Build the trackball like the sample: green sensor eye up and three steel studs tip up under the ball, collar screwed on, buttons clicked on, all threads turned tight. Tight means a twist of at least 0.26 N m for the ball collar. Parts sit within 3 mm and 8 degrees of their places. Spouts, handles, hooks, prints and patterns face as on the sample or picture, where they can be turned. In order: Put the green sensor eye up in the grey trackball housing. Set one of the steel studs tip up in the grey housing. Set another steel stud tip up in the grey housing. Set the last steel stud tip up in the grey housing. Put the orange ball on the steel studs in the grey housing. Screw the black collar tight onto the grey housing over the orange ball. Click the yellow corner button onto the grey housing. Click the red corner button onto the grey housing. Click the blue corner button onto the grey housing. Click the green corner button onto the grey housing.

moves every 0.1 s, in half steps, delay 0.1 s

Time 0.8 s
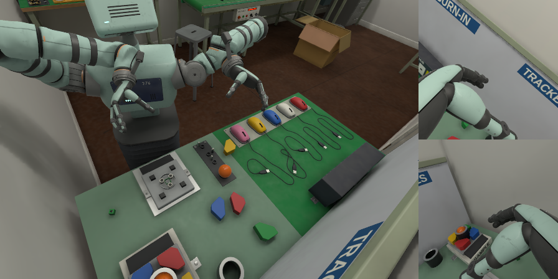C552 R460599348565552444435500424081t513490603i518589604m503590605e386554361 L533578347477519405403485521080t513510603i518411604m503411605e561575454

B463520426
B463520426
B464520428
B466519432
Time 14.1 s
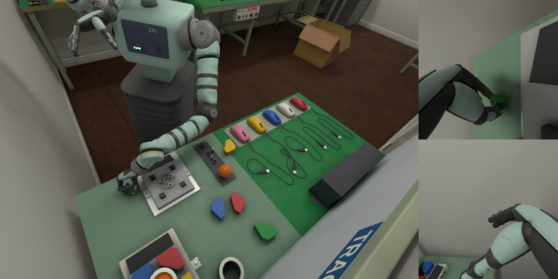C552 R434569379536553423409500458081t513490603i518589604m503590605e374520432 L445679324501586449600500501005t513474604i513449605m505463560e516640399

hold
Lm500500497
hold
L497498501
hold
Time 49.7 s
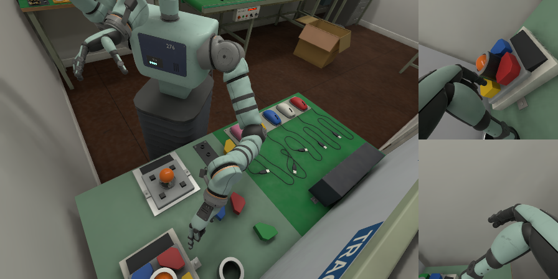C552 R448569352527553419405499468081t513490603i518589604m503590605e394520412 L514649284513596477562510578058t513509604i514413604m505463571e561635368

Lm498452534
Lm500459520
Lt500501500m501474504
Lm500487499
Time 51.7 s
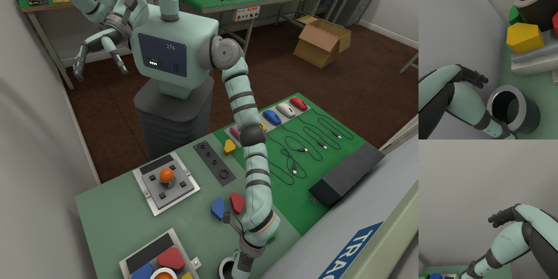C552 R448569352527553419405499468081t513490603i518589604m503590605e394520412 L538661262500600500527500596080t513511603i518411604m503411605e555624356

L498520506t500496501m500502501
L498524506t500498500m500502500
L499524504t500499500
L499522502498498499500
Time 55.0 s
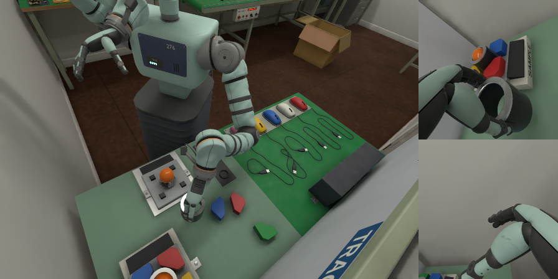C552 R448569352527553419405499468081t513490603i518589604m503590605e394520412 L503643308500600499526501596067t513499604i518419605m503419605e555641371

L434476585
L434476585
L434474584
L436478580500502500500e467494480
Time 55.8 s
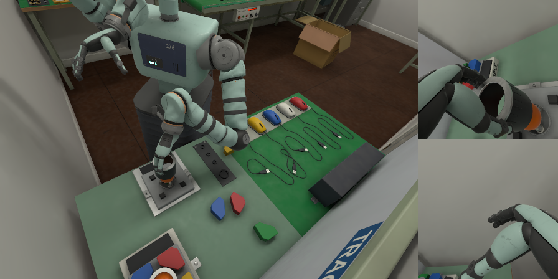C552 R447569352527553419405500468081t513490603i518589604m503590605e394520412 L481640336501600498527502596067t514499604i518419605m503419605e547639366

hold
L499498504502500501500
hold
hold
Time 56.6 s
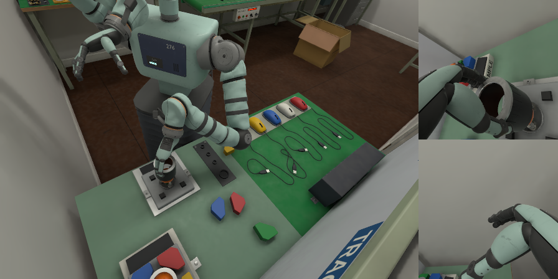C552 R448569352527553419405500468081t513490603i518589604m503590605e394520412 L481647337500600500527500596067t514499604i518419605m503419605e549642370

L501556503
L499552502
L499538502
L499524504
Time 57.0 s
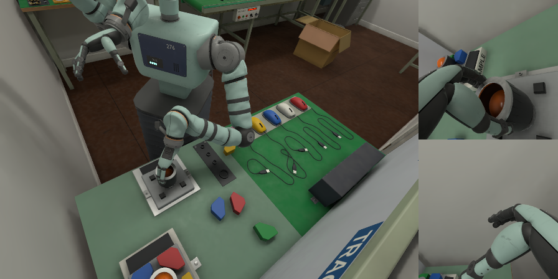C552 R448569352527553419405499468081t513490603i518589604m503590605e394520412 L481658337500600500527500596067t514499604i518419605m503419605e554644374

L499518504
L501514503
L501506503
hold
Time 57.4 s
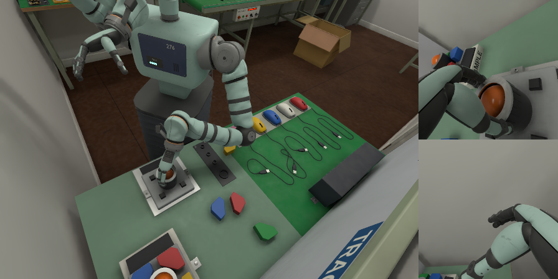C552 R448569352527553419405500468081t513490603i518589604m503590605e394520412 L481661337500600500527500596067t514499604i518419605m504419605e555644375

hold
L499500502500542500500
L499500502500586500500
L502500501502602501500
L502500501502602501500e551440480
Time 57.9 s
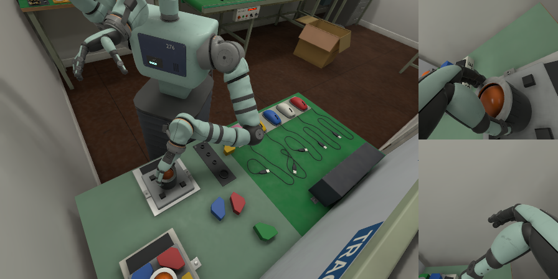C552 R448569352527553419405499468081t513490603i518589604m503590605e394520412 L481662337501600500563500577067t513499604i517419605m503419605e567634371

L500500500500602500500
L500500500500602500500e507460471
L500500500502600501500
L498500499502600501500
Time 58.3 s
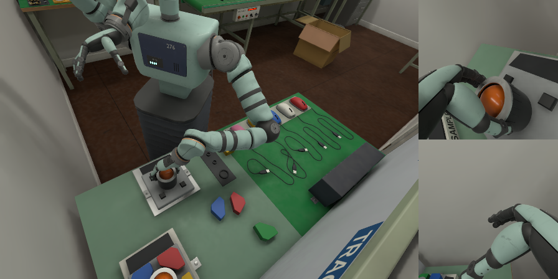C552 R448569352527553419405499468081t513490603i518589604m503590605e394520412 L481662336501600500599499511067t513499604i518419605m503419605e570624364

L497500501502602501500e450486458
L497500501500604500500
L497500501500604500500
L497500503500602500500
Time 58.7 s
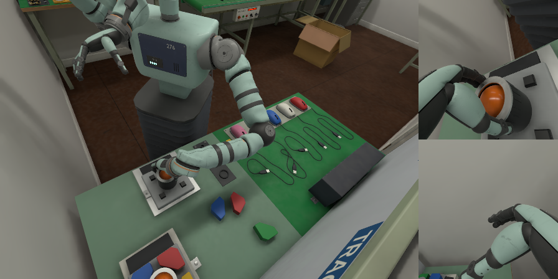C552 R448569352527553419405499468081t513490603i518589604m503590605e394520412 L481662336500600500579500439067t514499604i518419605m503419605e557620355

L497500503501602498500t499485500
L497500503501602498500
L497500503500604500500
L497500503498604499500
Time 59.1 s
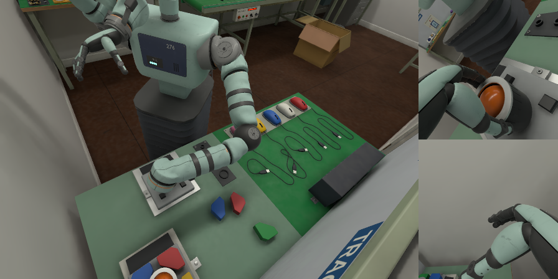C552 R448569352527553419405499468081t513490603i518589604m503590605e394520412 L480662336500600500514500401067t513499604i518419605m503420605e541614347

L496500505498602499500e434462478
L496500505500602500500e440446478
L499500504500604500500e444440480
L499500504498604499500e452442485
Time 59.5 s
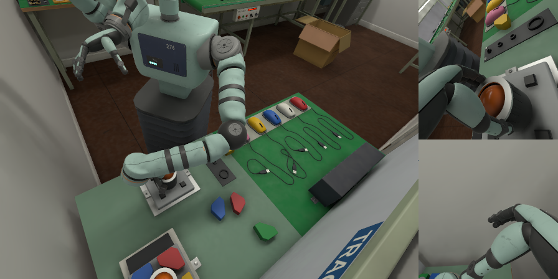C552 R448569352527553419405499468081t513490603i518589604m503590605e394520412 L480662336499600500441500419067t514499604i518419605m504420605e529603342

L498500506498602499500e461448489
L500500504500602500500e473462493
L500500504500602500500e488478497
L500500504500602500500
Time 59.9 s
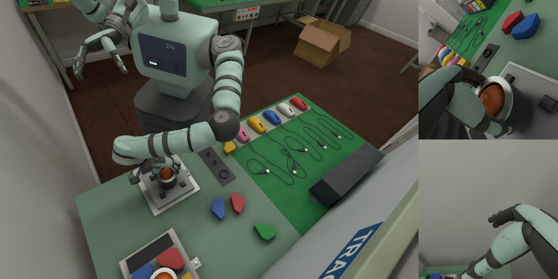C552 R448569352527553419405500468081t513490603i518589604m503590605e394520412 L480662336499600500401499483067t514499604i518419605m504420605e524593341

L500500504500604500500e523518501
L500500504500602500500e538524502
L500500504500602500500
L500500504500596500500
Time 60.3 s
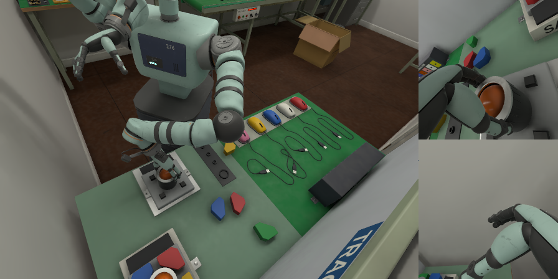C552 R448569352527553419405500468081t513490603i518589604m503590605e394520412 L480662337500600500418499557067t513499604i518419605m504419605e532599341

L503500503498560499500
hold
hold
hold
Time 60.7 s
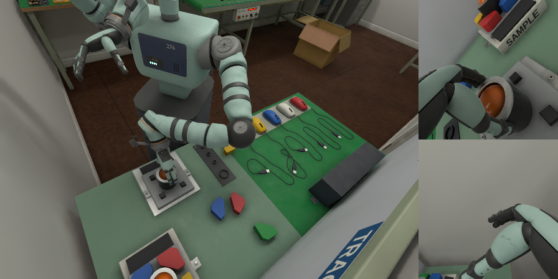C552 R448569352527553419405499468081t513490603i518589604m503590605e394520412 L481662337500600500443500582067t514499604i518419605m504420605e539605343

Lt499488500i500508501m500504500
L500500504500498500500t500496500i500503500m500501500
L499498504500494500500t500501500i500499500m500499500
L497498503500484500500t500502500i500499500m500499500
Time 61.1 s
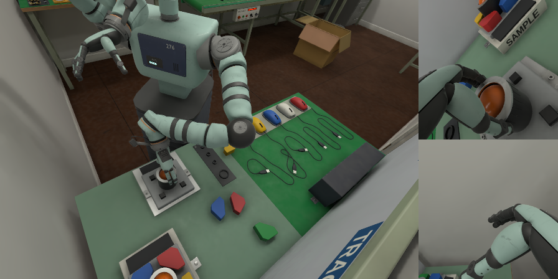C552 R448569352527553419405500468081t513490603i518589604m503590605e394520412 L481662337500600500442500582068t514499604i518418605m504419605e538605343

L497498503500450500500t500502500i500499500m500499500
L497496501500416500500t501502500i500498500m500498500
L496494499500400500500t500506500i499495500m500495500
L496494500500396500500t500510499i499497500m500493500
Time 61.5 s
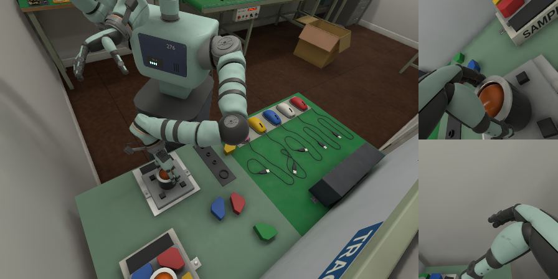C552 R448569352527553419405499468081t513490603i518589604m503590605e394520412 L480662337500600500412500547074t514503604i518415605m504417605e526594341

L499496502500396500500t499507499i500496499
L502496501500398500500
L503496499502398501500i500499500
L503496499502398501500
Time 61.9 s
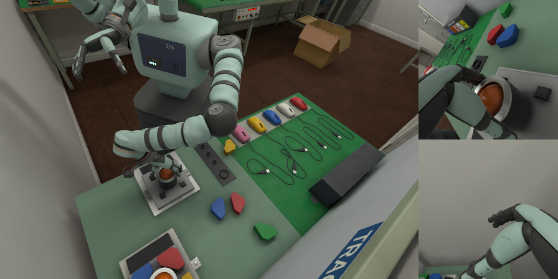C552 R447569352527553419405500468081t513490603i518589604m503590605e394520412 L480662336500600499405500470080t513511603i518410604m504411605e521589340

L502496501500398500500
L502498501500398500500
L502498501500398500500
L504498501500398500500
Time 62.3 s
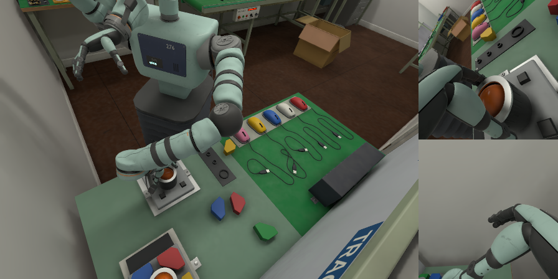C552 R447569352527553419405500468081t513490603i518589604m503590605e394520412 L480662336501600500455500411080t513511603i518410604m504410605e529589340

L504496501499398502500
L505498504499398502500
L505498504499400502500
L503498503499400502500e579488519
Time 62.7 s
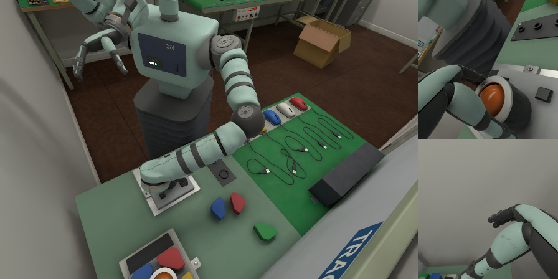C552 R448569352527553419405500468081t513490603i518589604m503590605e394520412 L481662336501600500532499405080t513511603i518410604m504410605e547589342

L500496504499398502500
L500498504500398500500
L502500505500398500500e548458519
L502498505497406501500
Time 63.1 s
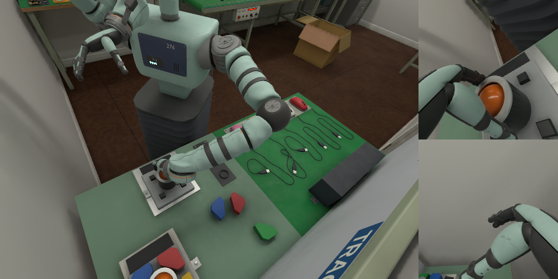C552 R448569352527553419405499468081t513490603i518589604m503590605e394520412 L481662336502600501590499456080t513511603i518410604m504410605e561582346

L500496506499442504500
hold
L499496504500498500500i499502500
L499496502
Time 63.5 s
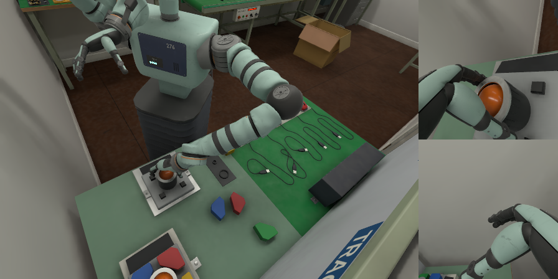C552 R448569352527553419405500468081t513490603i518589604m503590605e394520412 L481662336500600500600500490080t513511603i518410604m504410605e561576347

hold
Li500499500
hold
hold
